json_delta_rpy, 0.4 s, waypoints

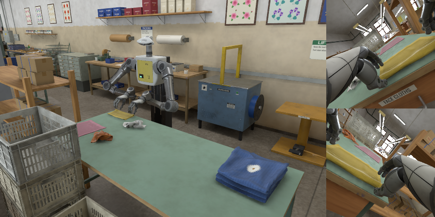R 386 -129 841, 48 1 -88, 88 0 48, 45, tips 14 20 134, 25 81 135, 6 81 136, -11 81 132. L 386 71 839, 48 0 -88, -88 0 -48, 45, tips 14 -20 134, 25 -81 135, 6 -81 135, -11 -81 132. Base. Camera 1750 1651 1600, -71 -62 -33, -65 76 -1

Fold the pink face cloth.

{"right": {"position": {"x": -0.5, "y": 0.2, "z": 28.9}, "rotation": {"roll": -0.4, "pitch": 4.7, "yaw": 0.0}, "grip": 0.44, "thumb": {"thumb_x": 0.0, "thumb_y": -0.3, "thumb_z": -0.1}, "index": {"index_x": -0.3, "index_y": 0.8, "index_z": 0.2}, "middle": {"middle_x": 0.1, "middle_y": 0.4, "middle_z": -0.1}, "ring": {"ring_x": 0.0, "ring_y": 0.1, "ring_z": 0.0}}, "left": {"position": {"x": -1.4, "y": 0.1, "z": 28.8}, "rotation": {"roll": 0.1, "pitch": 4.2, "yaw": -0.1}, "thumb": {"thumb_x": -0.4, "thumb_y": 0.7, "thumb_z": 0.0}, "index": {"index_x": 0.0, "index_y": -0.4, "index_z": 0.0}, "middle": {"middle_x": 0.0, "middle_y": -0.1, "middle_z": 0.0}, "ring": {"ring_x": 0.0, "ring_y": 0.0, "ring_z": -0.1}}, "base": {"forward": 0.0, "left": 0.1, "turn_left": 0.0}}
